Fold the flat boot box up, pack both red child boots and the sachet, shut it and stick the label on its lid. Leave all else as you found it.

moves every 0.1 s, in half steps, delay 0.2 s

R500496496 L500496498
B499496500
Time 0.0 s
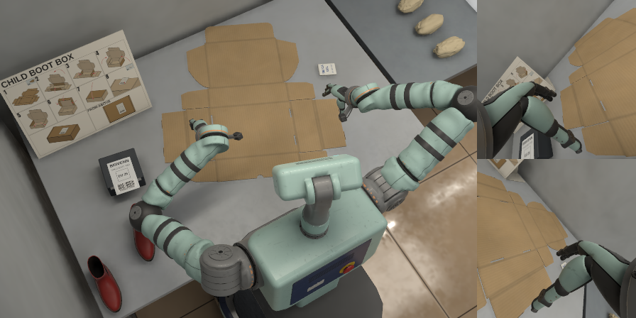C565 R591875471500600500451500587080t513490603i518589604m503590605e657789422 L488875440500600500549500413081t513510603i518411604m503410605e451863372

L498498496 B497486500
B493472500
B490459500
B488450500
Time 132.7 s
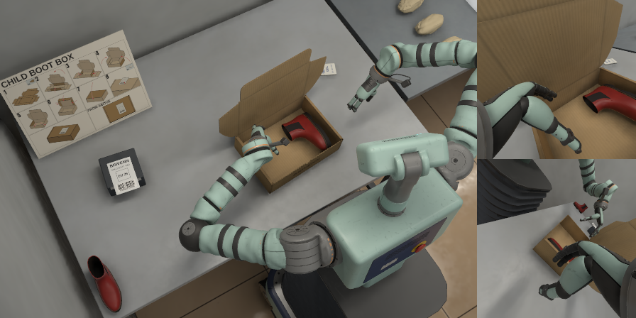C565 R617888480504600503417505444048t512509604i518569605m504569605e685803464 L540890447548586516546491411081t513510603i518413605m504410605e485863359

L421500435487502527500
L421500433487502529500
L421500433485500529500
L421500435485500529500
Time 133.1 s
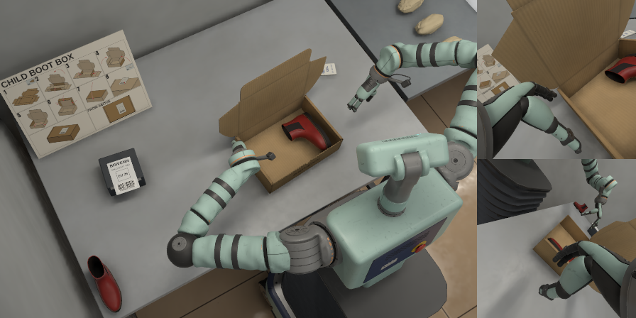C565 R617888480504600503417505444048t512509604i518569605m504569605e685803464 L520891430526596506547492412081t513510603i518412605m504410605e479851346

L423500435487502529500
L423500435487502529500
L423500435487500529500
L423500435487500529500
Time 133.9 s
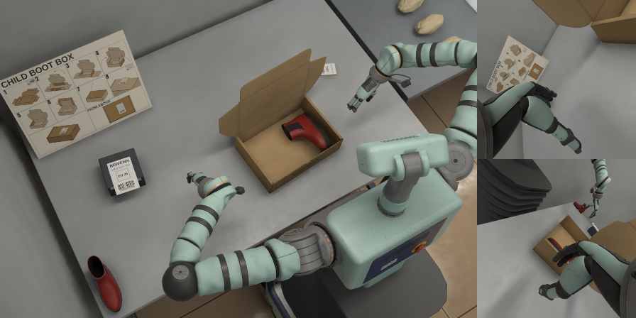C565 R617888480504600503417505444048t512509604i518569605m504569605e685803464 L486892402486598487549495413081t513510603i518412605m504410605e480826320

L425500435487502529500
L425500435487500527500
L423502435487500529500
L423502435487500529500
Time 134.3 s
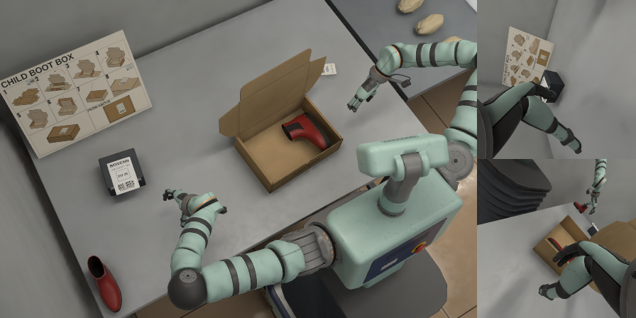C565 R617888480504600503417505444048t512509604i518569605m504569605e685803464 L468892388466591478549497413081t513510603i518412605m504410605e484814313

L423502435487500529500
L423502435487500529500
L423502435487500529500
L425502435487500527500
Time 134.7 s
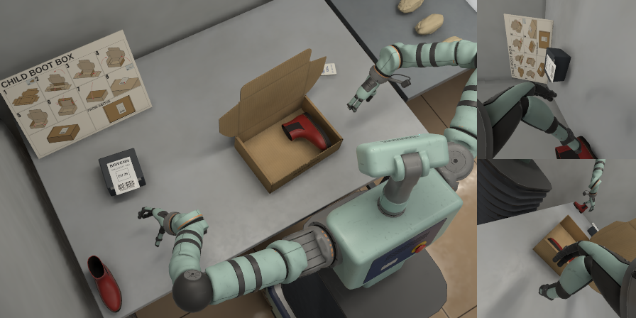C565 R617888480504600503417505444048t512509604i518569605m504569605e685803464 L448893371446578468549498413081t513510603i518412605m504410605e487807310

L434500442489500525500
L445500454492500521500
L462500466494500515500
L478498478495500510500
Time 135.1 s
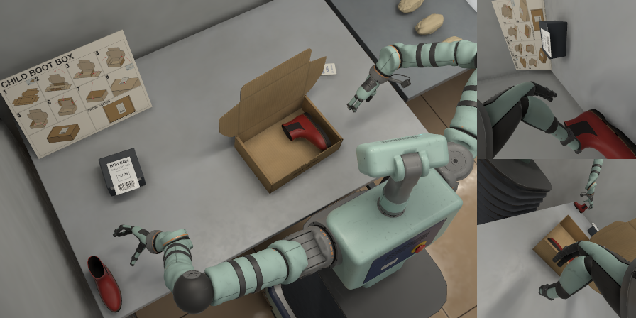C565 R617888480504600503417505444048t512509604i518569605m504569605e685803464 L432893358432563462549499413081t513510603i518412605m504410605e488807310

L491498489
L500498498500500502500
L502496500
hold
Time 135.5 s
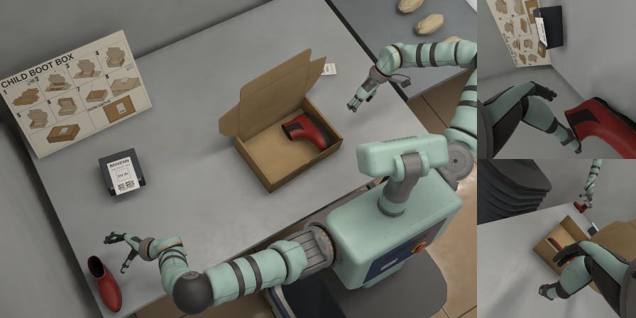C565 R617888480504600503417505444048t512509604i518569605m504569605e685803464 L427894354429557460549500413081t513510603i518412605m504410605e488808310

hold
hold
L504498500
hold
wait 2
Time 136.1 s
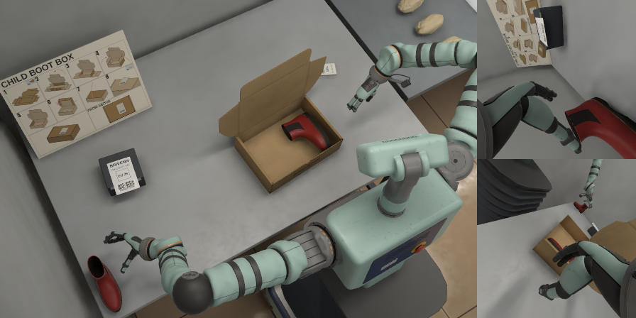C565 R617888480504600503417505444048t512509604i518569605m504569605e685803464 L427894354428557460549500413081t513510603i518412605m504410605e488808310

L493504493
L479512488
L466522482
L456530479
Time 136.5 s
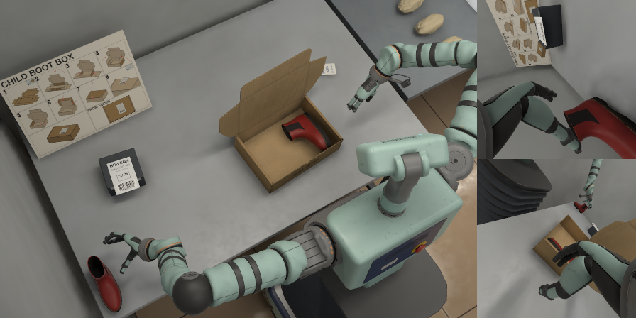C565 R617888480504600503417505444048t512509604i518569605m504569605e685803464 L426895353428557460549500413081t513510603i518412605m504410605e487809310

L456532479
L464526480
L472520483
L477516485
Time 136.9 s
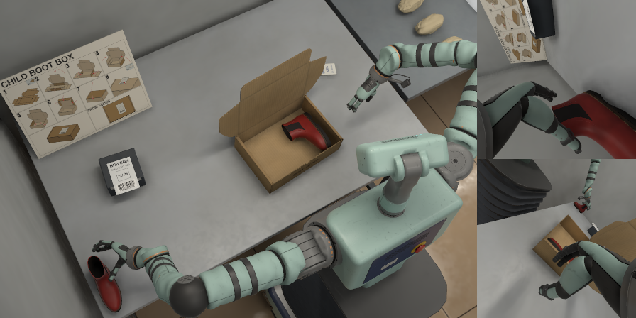C565 R617888480504600503417505444048t512509604i518569605m504569605e685803464 L416902349429557460549500413081t513510603i518412605m504410605e485816309

L489506491
hold
hold
Lt500496502i500503501m500503500
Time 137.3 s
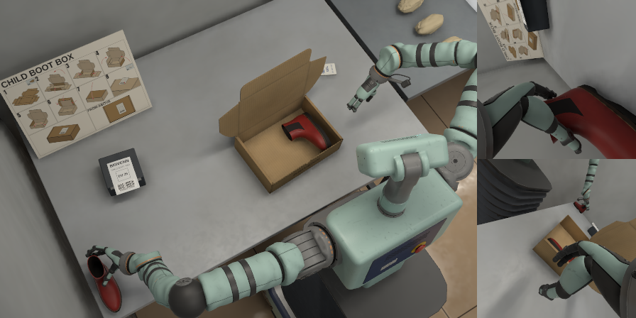C565 R617888480504600503417505444048t512509604i518569605m504569605e685803464 L412905347429557460549500413081t513510603i518412605m504410605e484821309

Lt500490502i500509501m500508500
Lt500489502i500512501m500512500
Lt500501500i500503500m500511500
Lt500496502i500499500m500499500
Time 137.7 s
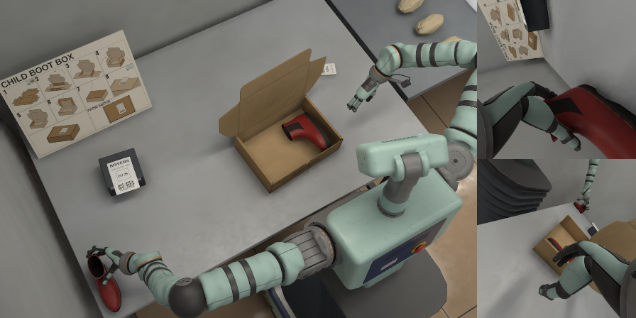C565 R617888480504600503417505444048t512509604i518569605m504569605e685803464 L412905347428557460549500413080t513508604i518416606m504415605e484821309

Lt500483504i499507502m500501500
Lt501469503i499516503m500505500
Lt501467501i499521503m500509500
L502494500t501469500i499523502m500511500
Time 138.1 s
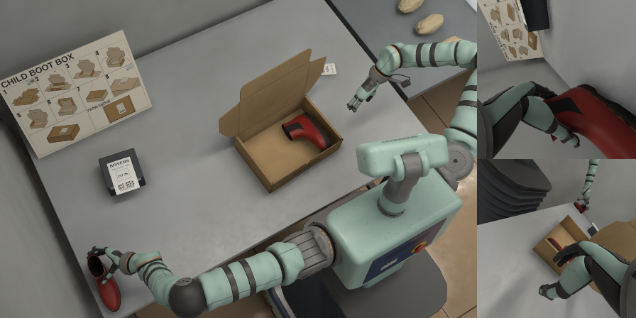C565 R617888480505600503417505444048t512509604i518569605m504569605e685803464 L412905347428557460549500413073t513503605i518417606m504419606e484821309

L504472500i499523501m500511499
L508446505
L519432510
L529428515
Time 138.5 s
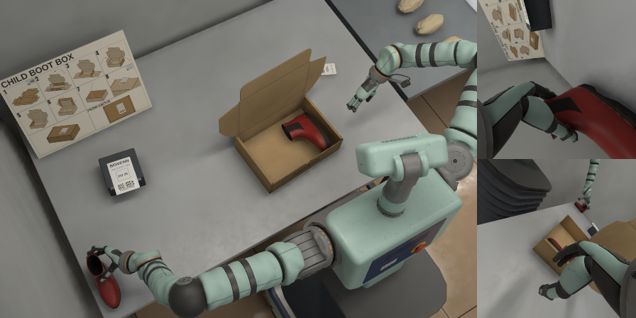C565 R617888480505600503417505444048t512509604i518569605m504569605e685803464 L412901347428557460549500413065t513498606i517420607m503422606e485819309

L530436519
L528446519
L523462515
L515476508
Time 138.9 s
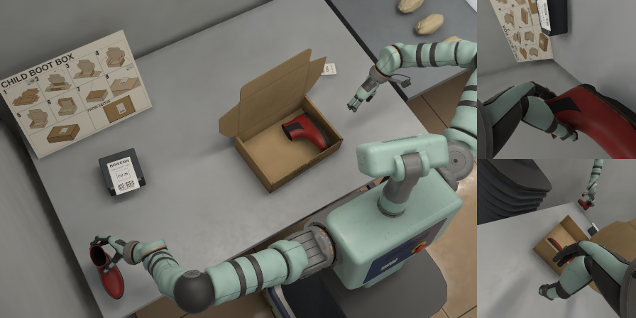C565 R617888480504600503417505444048t512509604i518569605m504569605e685803464 L417888351428557460549500413063t514497606i517422607m503423605e488806310

L508486503
L504492500t499473499i500518501
hold
hold
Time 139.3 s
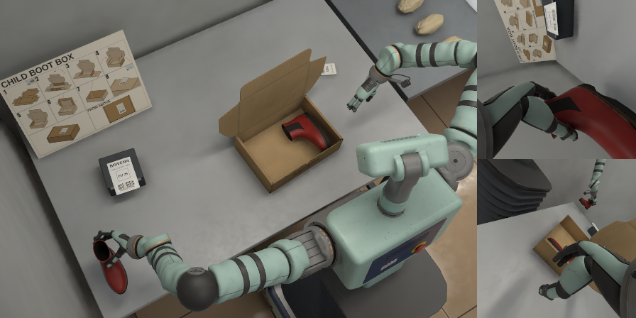C565 R617888480505600503417505444048t512509604i518569605m504569605e685803464 L420884353428557460549500413062t514497607i517422607m503423605e490801310

L511494505502500496500
L523492515503500492500
L539486528506500487500
L554482542510500481500t498474499m500508500
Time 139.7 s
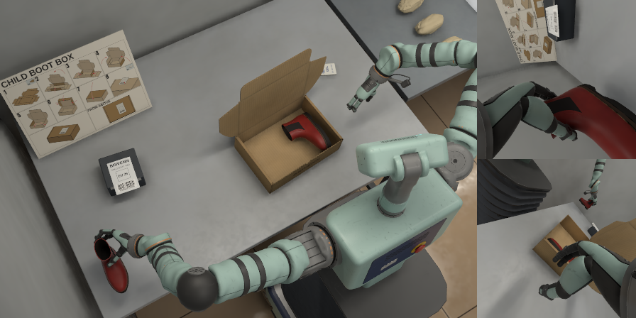C565 R617888480505600503417505444048t512509604i518569605m504569605e685803464 L421884354430559461549500413062t513497607i517421607m503423605e491801310

L567480554513500475500e510484497
L576478559513500471500
L582478563513500471500
L582480563513498471500
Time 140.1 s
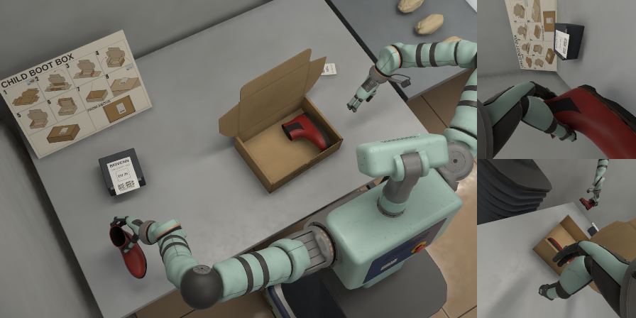C565 R617888480505600503417505444048t512509604i518569605m504569605e685803464 L434881365440572466549499413062t511497606i517421607m503423606e493797310

L580478563515500469500
L580478563515500469500t502474499
L580480563515500469500
L580480563515500469500
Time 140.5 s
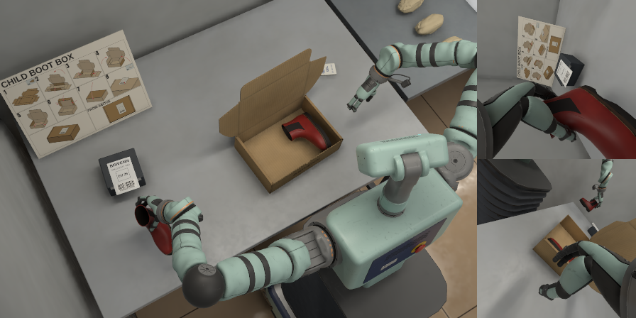C565 R617888480505600503417505444048t512509604i518569605m504569605e685803464 L449878377455585473549498413062t511497606i518421607m503423606e494795311

L580480563515500469500
L580480563515500469500
L580480563515500469500
L580482563515500469500
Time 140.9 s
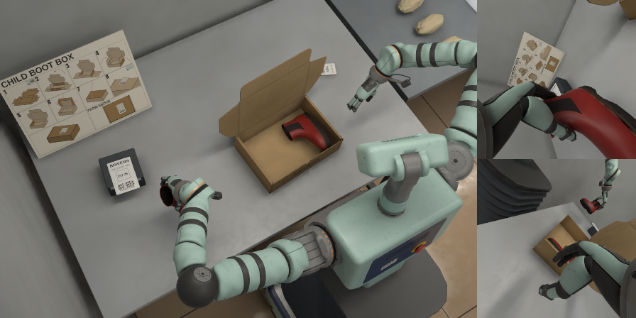C565 R617888480504600503417505444048t512509604i518569605m504569605e685803464 L467875392476595483549497413062t511496606i518421607m503423606e490800311

L580482563515500471500e461592540
L578482563515498471500e466586549
L580482563515500469500e475574562
L580482563515500469500t503475499
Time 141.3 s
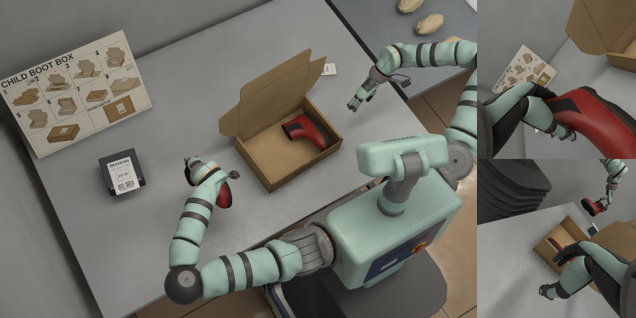C565 R617888480505600503417505444048t512509604i518569605m504569605e685803464 L485871407497600494548496412062t511496606i518421607m503423606e482818316

L578486561513500471500
L576494561513500471500
L576510561515500471500
L572524556515500471500
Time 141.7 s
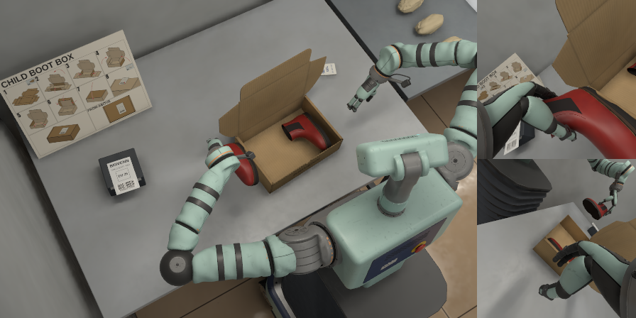C565 R617888480505600503417505444048t512509604i518569605m504569605e685803464 L505869424522597506548495412062t512496606i518421607m503423606e477832330

L571538554515498473500
L569548554513498473500
L569552554513500473500
L567554552515500473500
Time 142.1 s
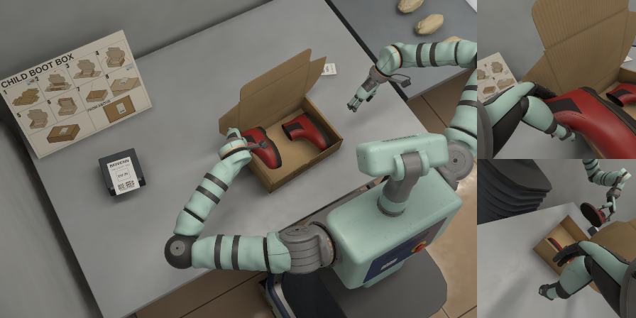C565 R617888480504600503417505444048t512509604i518569605m504569605e685803464 L521875438541590516547495412062t512496606i518421607m503423606e478847344

L561558547513500477500
L554560540510498481500
L543564529510498485500
L530568519507500489500
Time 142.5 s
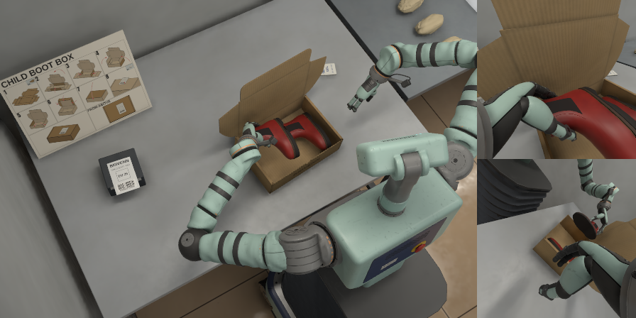C565 R617888481504600503417505444048t512509604i518569605m504569605e685803464 L534886449555580523546494411062t512496606i518421607m503423606e485865354

L517570510
L508570503
L504564498
L502554498t504475500
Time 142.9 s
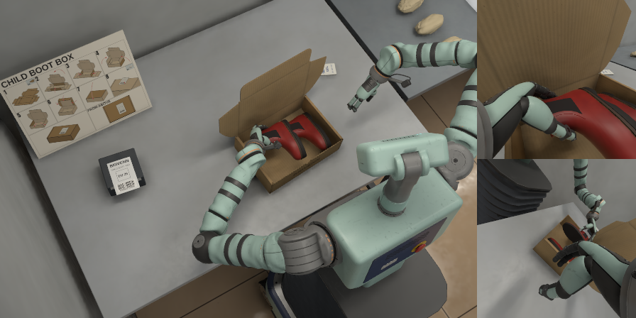C565 R617888481504600503417505444048t512509604i518569605m504569605e685803464 L542902455562574526545494411062t511497606i518421607m503423606e494878355

L500542498
L502532498t503481500i499514501m500506500
L500516496t501493501i500505501m500502500
Lt499500500i500499500m500499500
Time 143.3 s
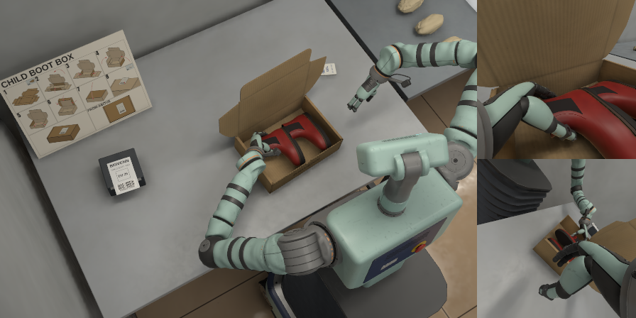C565 R617888481504600503417505444048t512509604i518569605m504569605e685803464 L543914455561574527545494411062t512497606i518421607m503424606e498884353

Lt499501500i500499500m500498500
L500504498504498496500t499500500i500499500m500498500
Lt500501500i500499500m500498500
hold
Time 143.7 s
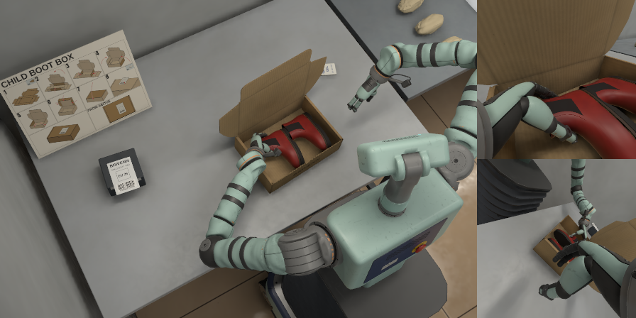C565 R617888480504600503417505444048t512509604i518569605m504569605e685803464 L543915455560576525545493411068t511500606i518418606m503421606e498884354

Lt501499500
hold
Li500502500
Lt500498501
